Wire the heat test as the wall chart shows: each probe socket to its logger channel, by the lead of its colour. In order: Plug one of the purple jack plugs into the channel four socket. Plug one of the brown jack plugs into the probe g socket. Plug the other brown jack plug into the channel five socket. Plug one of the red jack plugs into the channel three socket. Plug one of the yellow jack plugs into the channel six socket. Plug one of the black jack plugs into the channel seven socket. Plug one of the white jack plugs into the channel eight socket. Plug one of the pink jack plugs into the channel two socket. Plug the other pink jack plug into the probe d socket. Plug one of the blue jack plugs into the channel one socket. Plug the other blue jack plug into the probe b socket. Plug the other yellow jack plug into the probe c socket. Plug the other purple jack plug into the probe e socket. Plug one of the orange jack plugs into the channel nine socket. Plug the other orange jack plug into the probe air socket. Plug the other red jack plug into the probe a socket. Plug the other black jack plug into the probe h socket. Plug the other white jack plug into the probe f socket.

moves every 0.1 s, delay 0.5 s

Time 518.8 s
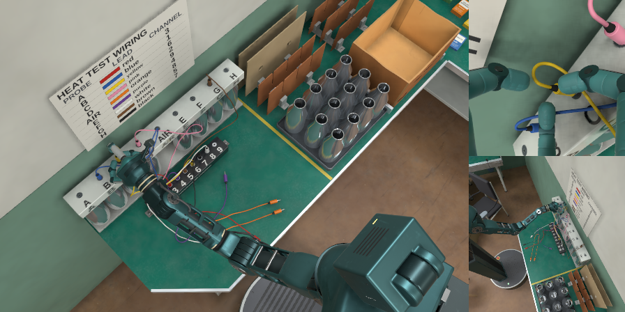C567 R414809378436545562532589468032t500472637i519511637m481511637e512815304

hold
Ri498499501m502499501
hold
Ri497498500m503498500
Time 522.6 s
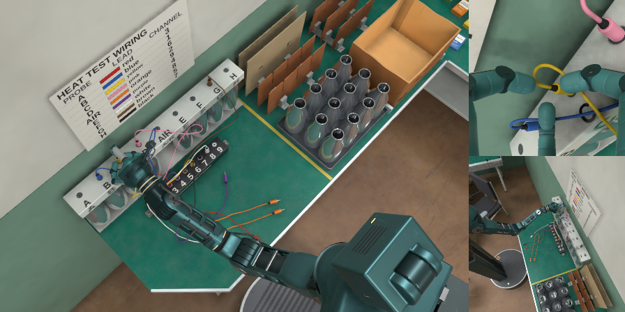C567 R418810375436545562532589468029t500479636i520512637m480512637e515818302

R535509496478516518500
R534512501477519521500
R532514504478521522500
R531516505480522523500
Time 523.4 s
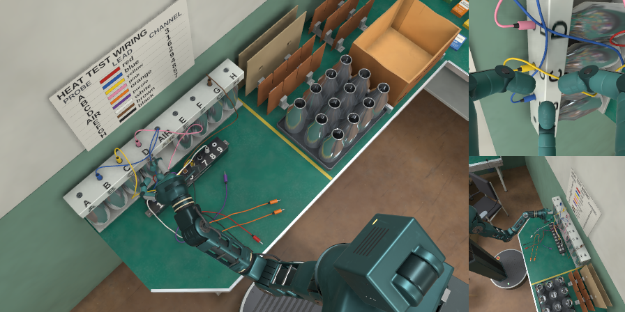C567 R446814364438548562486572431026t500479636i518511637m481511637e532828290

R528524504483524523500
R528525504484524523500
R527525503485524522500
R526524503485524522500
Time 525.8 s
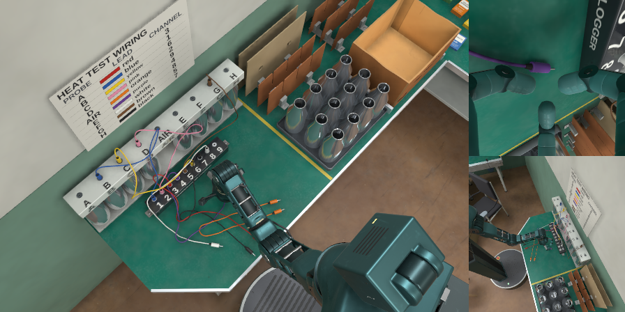C567 R496868381498584554497445584026t500479636i518511637m481511637e534823311

Rt500516497
Rt500521488
Rt500521487
Rt500519486
Rt500517484
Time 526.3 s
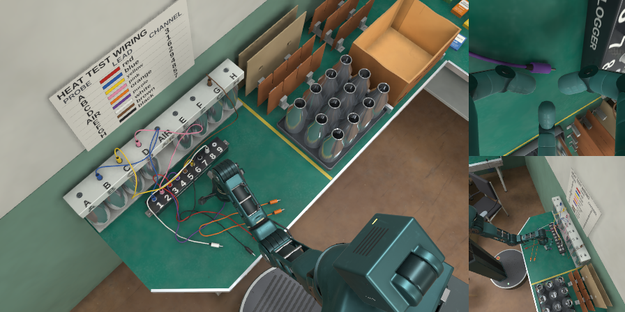C567 R496868381498584555497445584024t500482641i518511637m481511637e534823311

Rt500516484
Rt500514485
Rt500510489
hold
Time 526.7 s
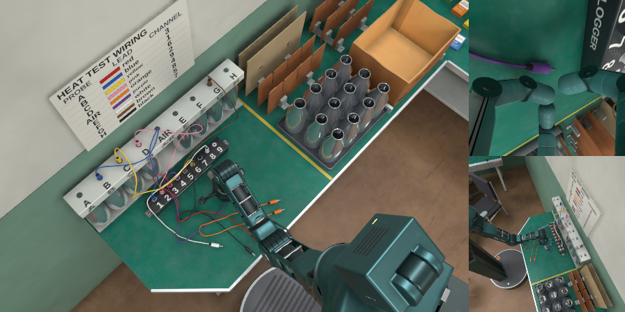C567 R496868381498584555497445584016t500506630i518511637m481511637e534823311

hold
R500507500500501500500
R500515500
R500519499500501500500
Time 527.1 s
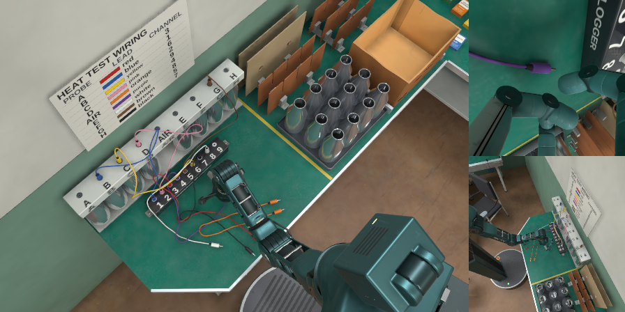C567 R496868381498584555497445584029t500526611i518511637m481511637e534823311

R500519499500501500500
R500517499500501500500t500500498
R500513499500501500500
R500507499
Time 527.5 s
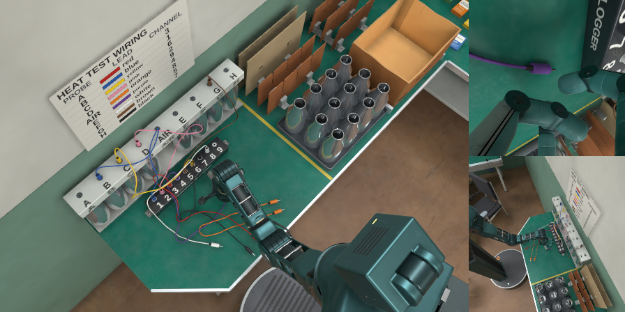C567 R496870381498584555497445584032t500529607i518511637m481511637e534823311

hold
R500500500t500500501
hold
Rt500500502i493496502m507496502
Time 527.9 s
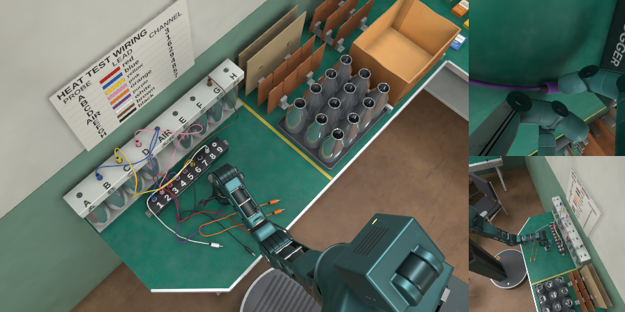C567 R496878380499584554499446584032t500529605i518511637m481511637e534823310

hold
Ri493496502m512493492
Rt500500498i493496502m511494490
Rt500500497i487493490m509495491
hold
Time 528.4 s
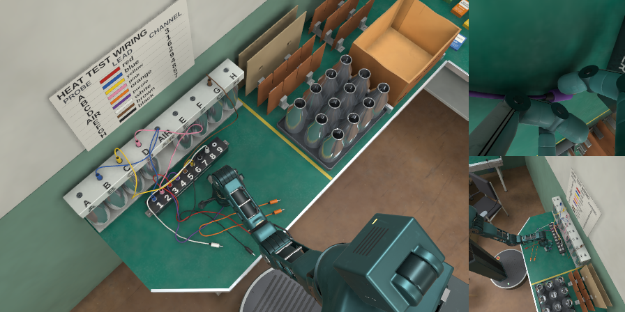C567 R496879380499584555499445584030t500529606i518510637m482510637e534823310

hold
Rt500500501
hold
Rt500500502
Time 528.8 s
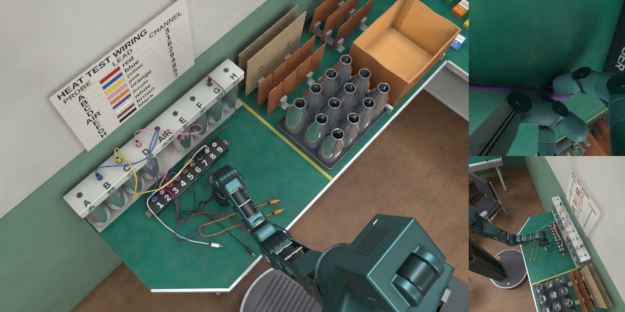C567 R495878380499584555499445584023t500529605i513508640m488507636e534823310

Rt500500502
hold
hold
R501493499
R501484499
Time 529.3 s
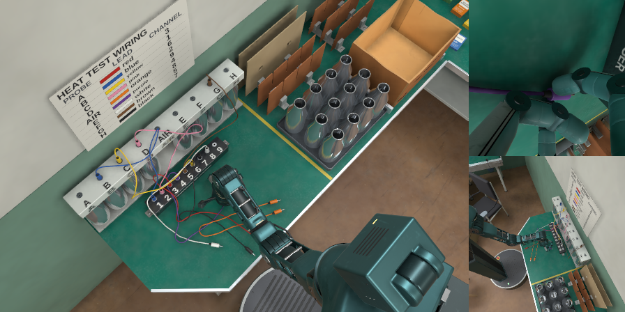C567 R495879381499584555499445584024t500529605i513508638m487507636e534823310

R500480500
R500482500
R500490500
R500497501
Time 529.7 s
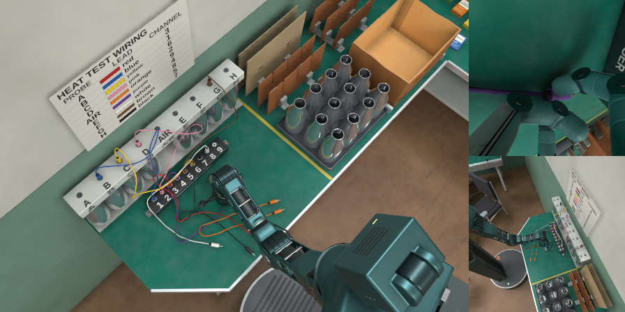C567 R496878380499584554499446584023t500529607i513508638m487508636e534823310

hold
hold
R499496500500503503500
R498492500499506507500
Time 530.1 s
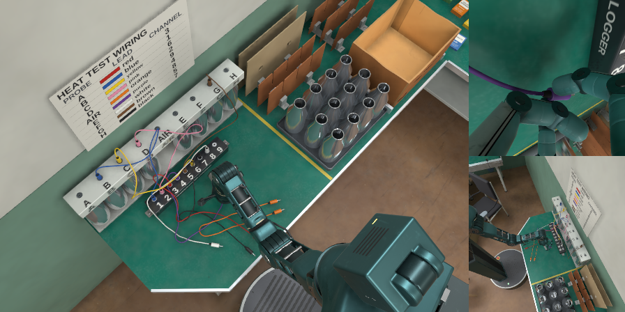C567 R496871380499584554499446584024t500530607i513508638m487508636e534823311

R498488501498509510500
R497485502497511511500
R496483502496512512500
R496483502496512513500
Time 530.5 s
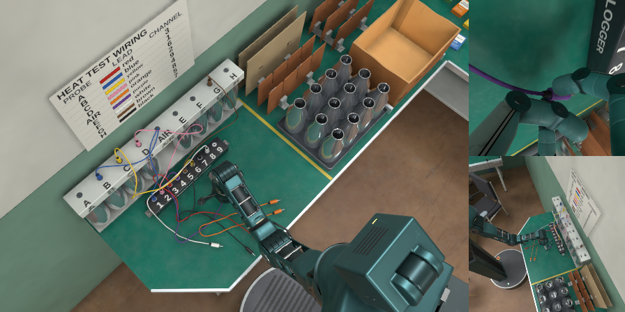C567 R496870380499584554501446584023t500529607i513508638m487508636e534823311

R496482503497512514500
R495482503497511514500
R496482503496511513500
R495481503496512513500
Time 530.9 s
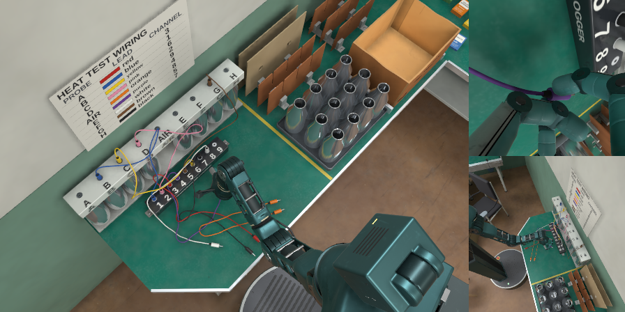C567 R494863381492586551527453584023t500530607i513507638m487508636e536823312

R495480503496512514500
R495481503496511514500
R496480504496511513500
R496480504496511513500
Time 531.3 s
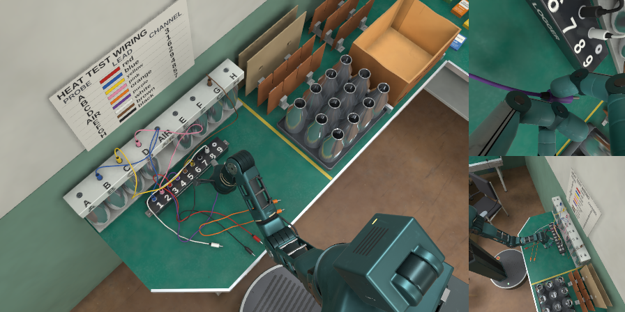C567 R492856382485586549547463580022t500530607i511507637m487508636e538823314

R496480504496511514500
R496480503496511514500
R496479503496511513500
R496479504495511513500
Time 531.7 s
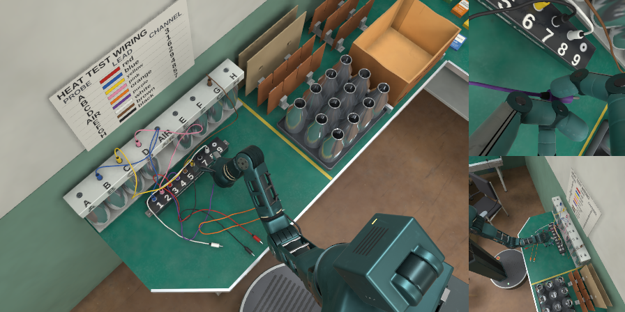C567 R489847383476585547567480572022t500529607i511507637m487508636e540823315

R496479504495511514500
R497479504495511514500
R497480504495510514500
R496480504495510514500
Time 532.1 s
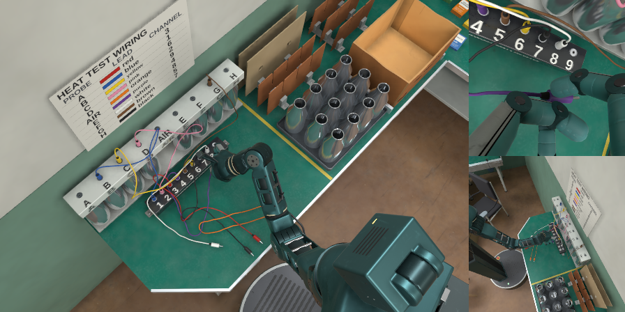C567 R487838385466582546580499560022t500530607i511507637m487508636e542823316

R496479505496511514500
R496480505495510514500
R495481506495510514500
R494481507495510514500
